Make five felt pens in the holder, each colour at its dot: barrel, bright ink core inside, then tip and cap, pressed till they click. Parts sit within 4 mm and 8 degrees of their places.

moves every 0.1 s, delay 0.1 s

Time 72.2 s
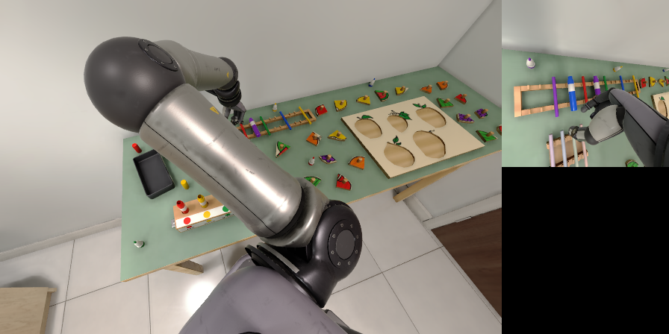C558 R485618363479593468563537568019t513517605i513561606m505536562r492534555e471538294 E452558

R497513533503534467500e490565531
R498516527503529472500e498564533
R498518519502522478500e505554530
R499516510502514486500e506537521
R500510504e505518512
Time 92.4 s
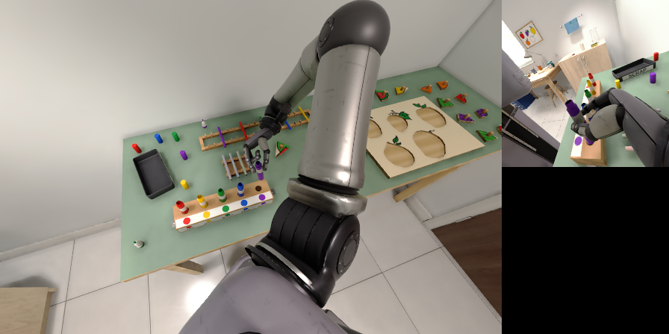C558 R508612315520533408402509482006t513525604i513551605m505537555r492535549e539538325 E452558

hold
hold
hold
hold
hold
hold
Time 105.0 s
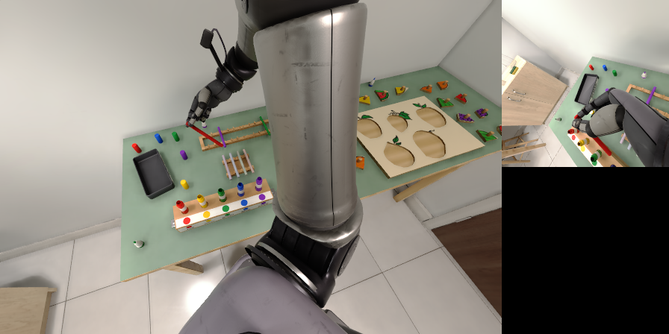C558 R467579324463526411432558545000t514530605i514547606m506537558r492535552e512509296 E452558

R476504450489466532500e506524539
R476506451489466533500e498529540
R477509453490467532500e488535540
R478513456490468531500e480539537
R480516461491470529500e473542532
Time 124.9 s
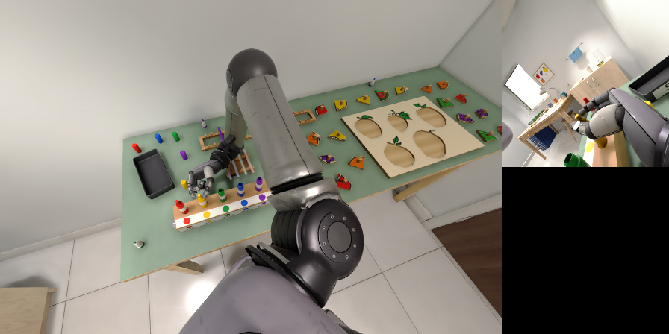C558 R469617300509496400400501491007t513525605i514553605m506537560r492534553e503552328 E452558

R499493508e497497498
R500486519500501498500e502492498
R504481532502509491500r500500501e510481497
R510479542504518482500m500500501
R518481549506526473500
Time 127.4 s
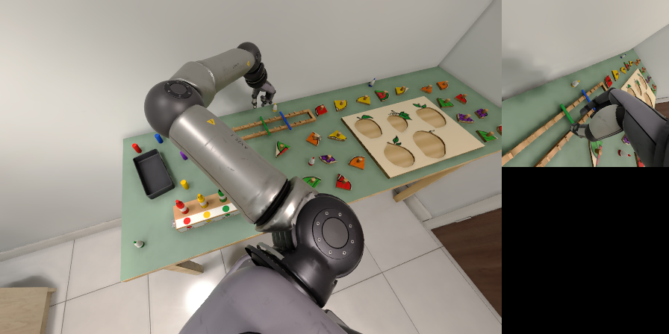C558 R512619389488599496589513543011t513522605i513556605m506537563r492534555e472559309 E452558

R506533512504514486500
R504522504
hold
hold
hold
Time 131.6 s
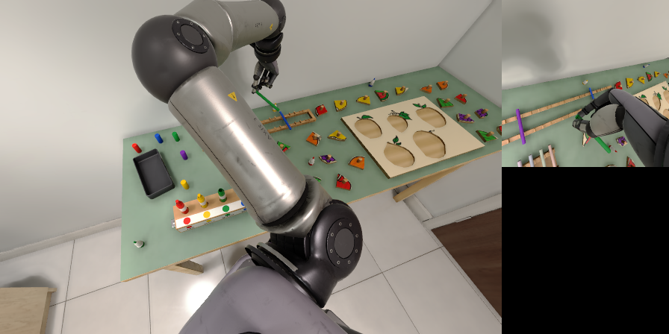C558 R506591373455584471549551571000t513530604i514548606m505537559r492535552e487524301 E452558

R483478450489465532500
R482482450489466532500e542476499
R482486449489466533500e539483503
R481489450489466533500
R481493449489466533500
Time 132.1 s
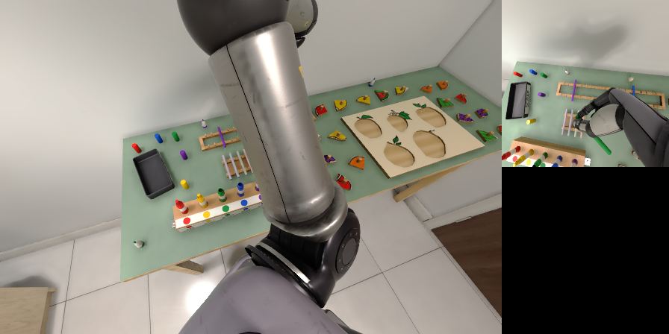C558 R499582352446554436485569571000t513530604i514548606m505537559r492535552e503513299 E452558

R480495449489466532500
R480497449490466532500
R479499450490466532500e522506516
R479501450490466532500e517510519
R479503451489466532500e512514522
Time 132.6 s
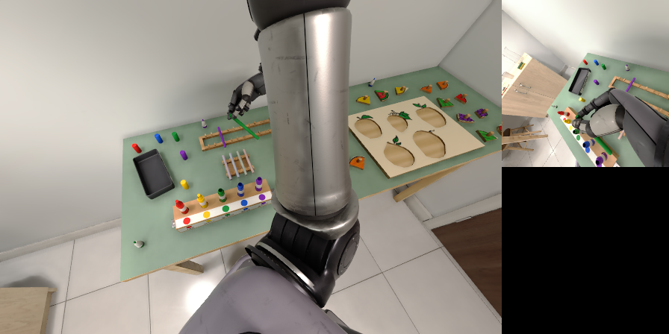C558 R491579330466522408428556540000t513530604i514548606m505537559r492535552e514514304 E452558

R479506451489466532500e508517524
R479509453489467532500e506522527
R481512456490468531500e511527531
R483515461491470529500e514533534
R487518471493477523500e515534532
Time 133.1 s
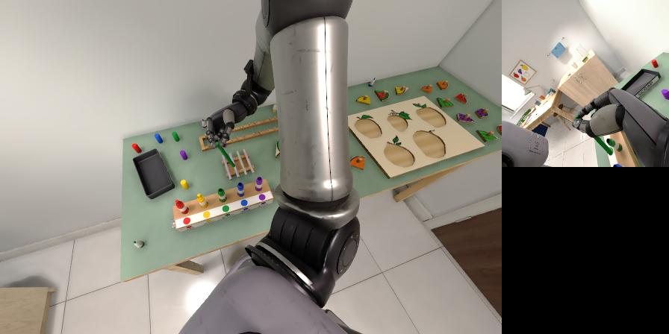C558 R484582311508501400402519492000t513530604i514548606m505537559r492535552e519523315 E452558

R491519480495484516500e508530525
R495514489498492509500
hold
hold
R500500499500500500500
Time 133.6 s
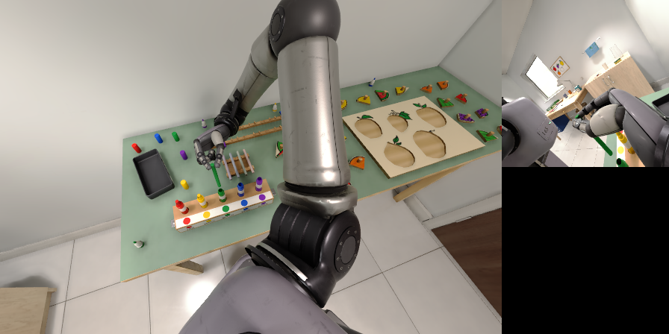C558 R482587305526499404404500474000t513530604i514548606m505537559r492535552e521530322 E452558

R500500499t500503499
hold
R500503499
R500508500
R500512500
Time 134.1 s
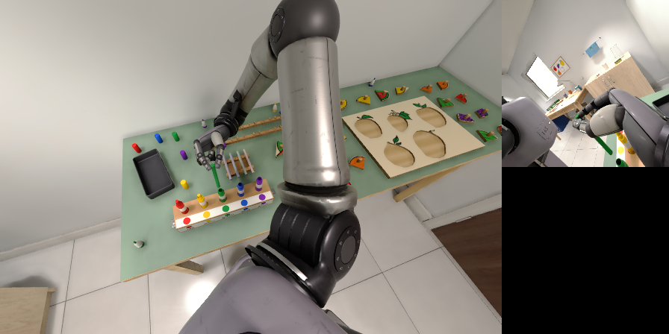C558 R482588305526499404404500474000t513530604i514548606m505537559r492535552e520531322 E452558

R499512500
R499511499
R499509499
R500508499
R500508499
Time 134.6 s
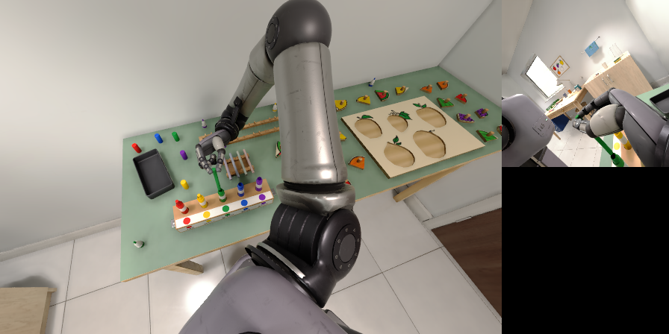C558 R482593305526499404404500474000t513530604i514548606m505537559r492535552e519534324 E452558

R500506499
R500504499
hold
hold
hold
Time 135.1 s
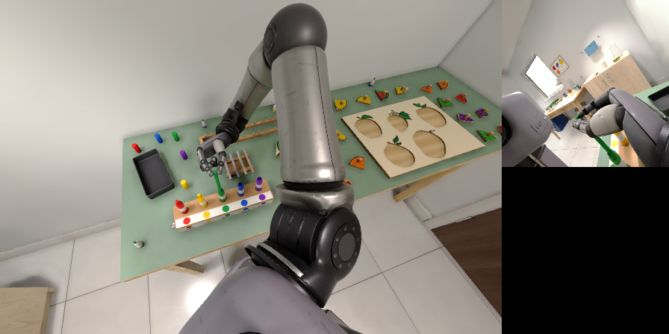C558 R482595305526499404404500474000t513530604i514548606m505537559r492535552e519536325 E452558

R499505499
R499511499
R499519499
R500524499
R500527499e490521509
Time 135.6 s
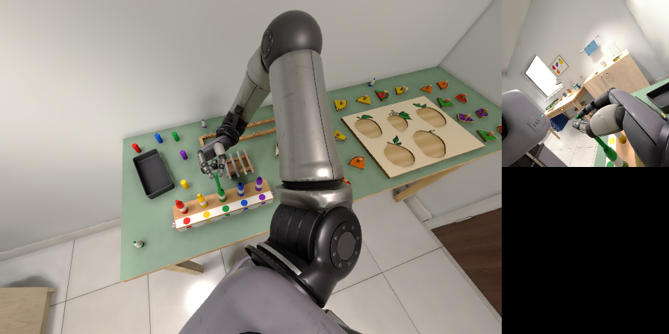C558 R482600305526499404404500474000t513530604i514548606m505537559r492535552e518539327 E452558

R500528498e489522508
R500528498
R500528498
R500525499
R500521499
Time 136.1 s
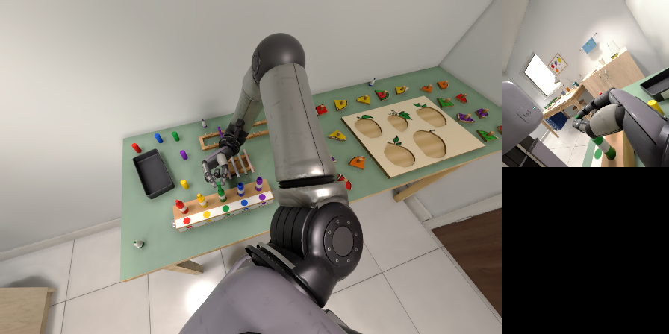C558 R482611305526499404404500474000t513530604i514548606m505537559r492535552e514548330 E452558

R500517499
R500513499
R500508499
R500504499
hold
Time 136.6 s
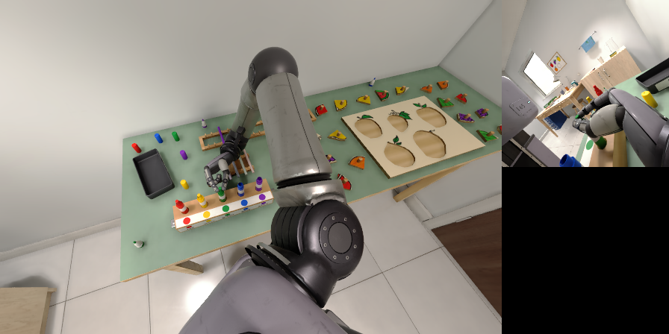C558 R482617305526499404404500474000t513530604i514548606m505537559r492535552e513553331 E452558

hold
hold
Rt500502499i500498499
Rt499500500i500499500
Rt500498500i500502500
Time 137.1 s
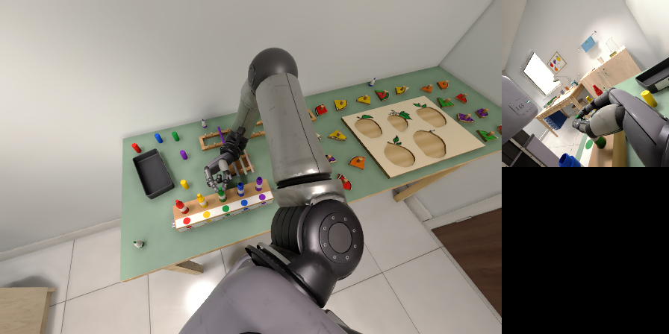C558 R482617305526499404404500474000t513530604i514548606m505537559r492535552e513553331 E452558

Rt500497500i500503500
Rt501496500i500504500
Rt500497500i499505500m500500501r500500501
Rm500500502r500499502
Rr500499503
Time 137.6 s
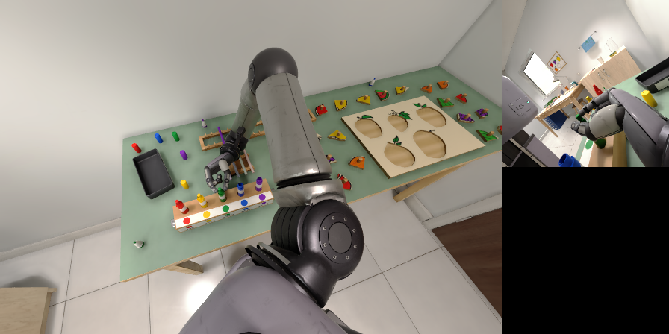C558 R482617305526499404404500474007t513526604i513553606m506537560r492534552e513553331 E452558

Rm500500502
Rr500500502
R498496504t500497500i500502500
R497490512
R498483523501504496500
R503480534504512489500
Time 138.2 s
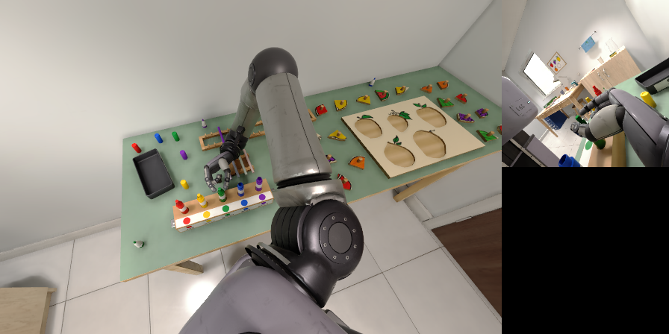C558 R481615307526499404404500474010t513523604i513555606m506537562r492534555e513552331 E452558

R511480543506521480500e521472494
R519482549508528474500e524466490
R525485551509532471500e522464487
R529488550510533470500e518464484
R531490549510534469500e512466483
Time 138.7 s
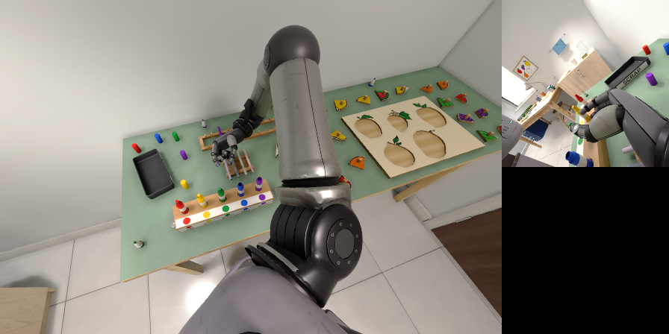C558 R486609325495505400405530507011t513523604i513556606m506537562r492534555e522539327 E452558

R533492548510534469500e505468482
R534493548510534468500
R534494548510533469500
R534495547510533469500
R533496546510533469500
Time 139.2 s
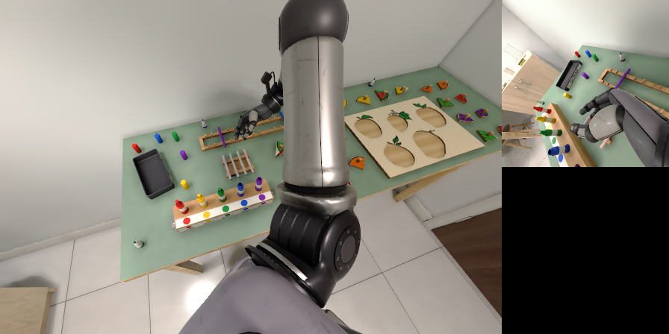C558 R498607346457529415440562551011t513523604i513556606m506537562r492534555e522528320 E452558

R533497545510534468500e474487486
R532498544510534468500e468492488
R532500544510534468500e464499491
R531501543510533468500e462505494
R531503543510533469500e459512497
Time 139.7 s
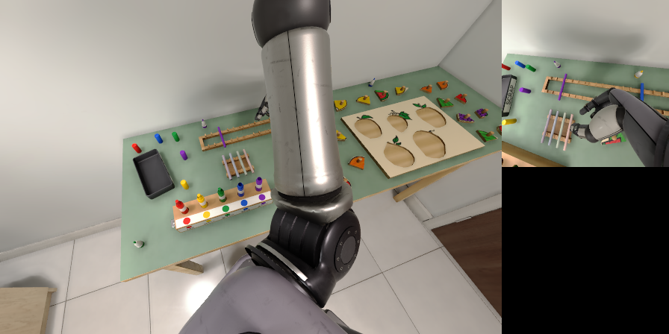C558 R512607365443562446501567575011t513523604i513556606m506537562r492534555e510524315 E452558

R529505542510533469500
R528508541510533468500
R527511540510533468500
R526516539510533468500
R525521538510533468500
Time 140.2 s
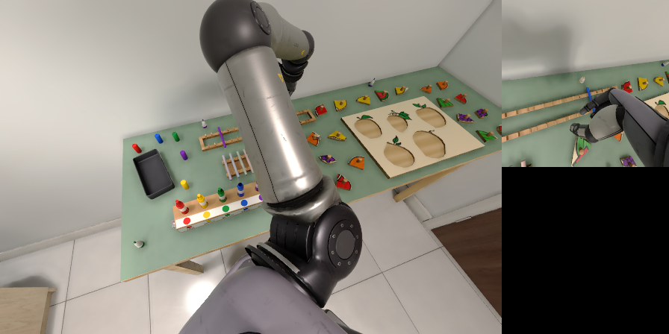C558 R525611384459589480560543567011t513523604i513556606m506537562r492534555e493536316 E452558

R522527535510533469500
R518534530510531470500
R513537523508525476500
R509535514506517484500e495558506
R505526506503509492500e500538504
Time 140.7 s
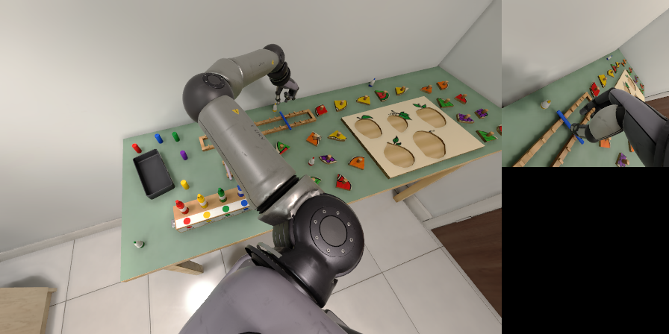C558 R534623397494600501593505537011t513523604i513556606m506537562r492534555e484565320 E452558

R503515501e501520502
hold
hold
hold
hold
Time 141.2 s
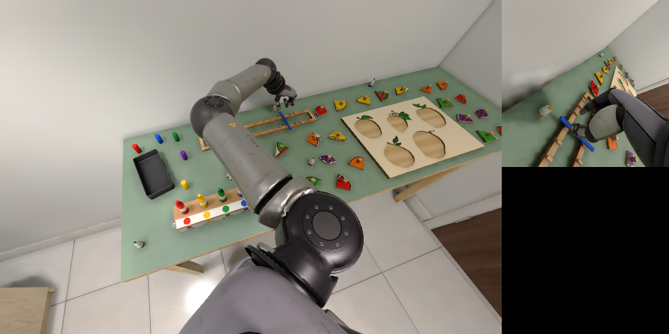C558 R535629399499600503595500532011t513523604i513556606m506537562r492534555e484570321 E452558

R498506503
R497514507501500500500t500501500i500498500
R497520507t500504499i500495499m500500499r500500499
R498522505t500502500i500498500m500500501r500500501
R499520501r500500501
R500517500
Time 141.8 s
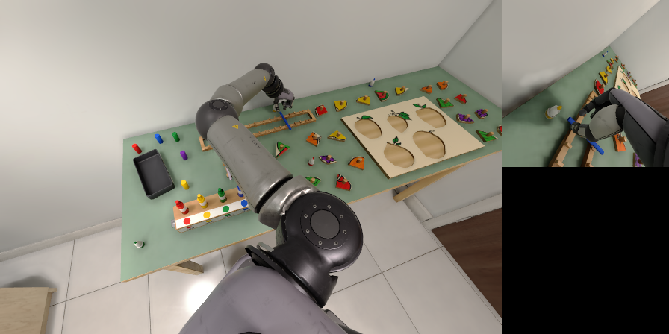C558 R534635401499600504595500532007t513525604i513553605m506537562r492534556e486575322 E452558

R500511499
Rr500500499
hold
Rt500504500i501495500
Ri501494500
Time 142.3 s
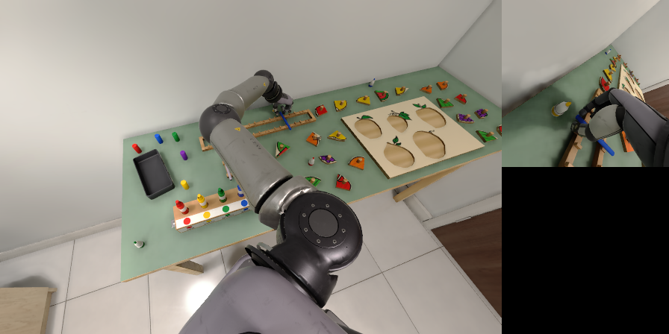C558 R535639401499600504595500532008t513525604i513553606m506537563r492534555e486576322 E452558

Rt500505500i501493500
Rt500504500i500493499
Rt499504500i500494499
Rt500503499m500500499
Rm500500498r500500499
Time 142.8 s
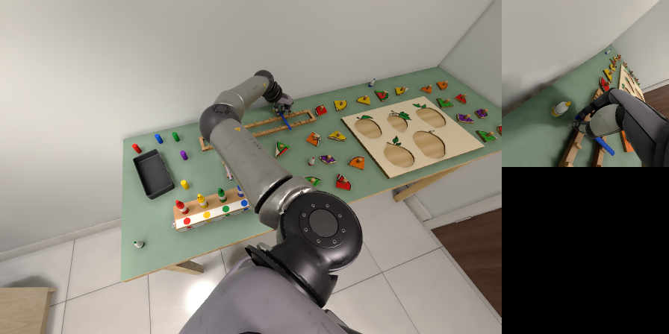C558 R535639401499600504595500532000t512529605i513546606m506537563r492534555e486576322 E452558

Rm500500497r500500498
Rr500500498
Rm500500498r500500498
hold
hold
R500488499
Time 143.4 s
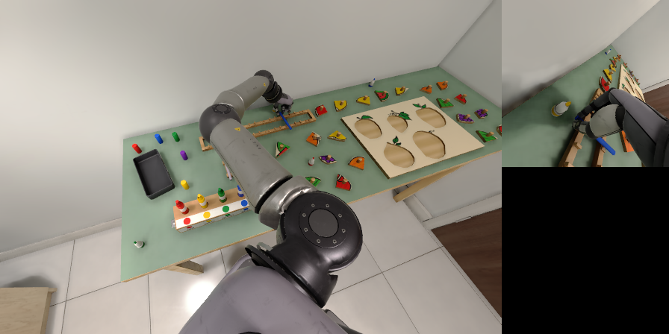C558 R535639401499600504595500532000t513529604i513546606m506537559r492534552e486576322 E452558

R500476498500499501500
R499460497500498501500
R498449495499497503500e494466495
R498439491498493507500e496453493
R497434486496488512500e501441491
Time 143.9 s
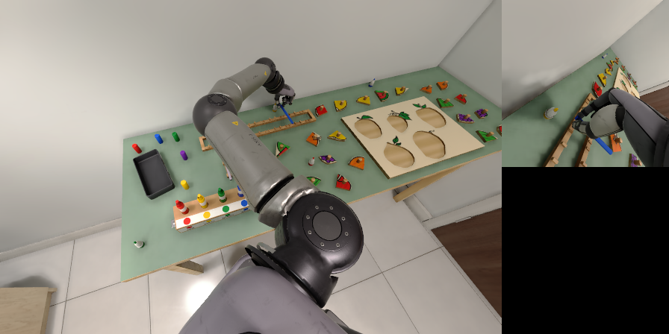C558 R534624400496600503593503535000t513528604i513546606m506537559r492534552e484566321 E452558

R494433479495482517500e508429488
R492436472493477521500e516424484
R489441465492473525500
R486446460491470528500
R484454455490468530500
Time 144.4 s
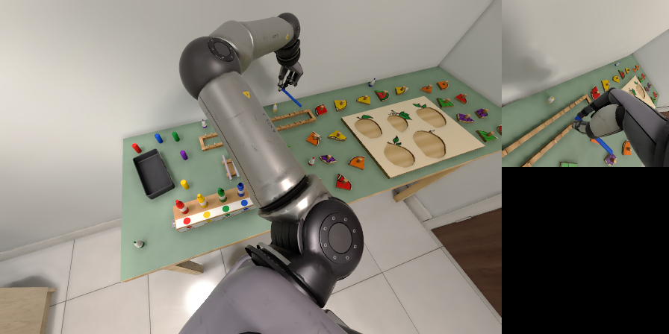C558 R530599389468594488573532560000t513528604i514546606m506537559r492534552e491536315 E452558

R482460452490467532500
R481467450490466532500e546457483
R480473449490466533500
R479478449489466532500
R478482448489465533500
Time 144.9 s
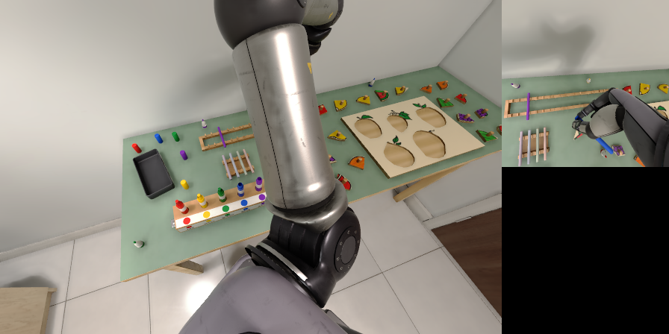C558 R521585368444570456519563576000t512528604i514546606m506537559r492534552e508517307 E452558

R477486448489465532500
R476490447489465533500e535494500
R476493447489466532500e530499503
R475495447489466532500e527503506
R475497448489466532500e524506508
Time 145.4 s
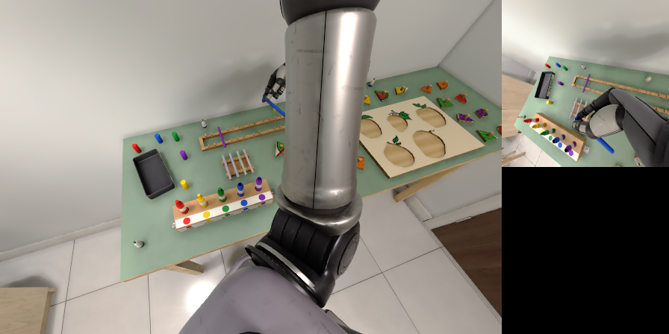C558 R511580346450536421454566559000t512528604i514546606m506537559r492534552e522514306 E452558

R474499448489466532500
R474502448489466532500
R474504448489466532500
R475507450490466532500
R476509451490466532500e507522523
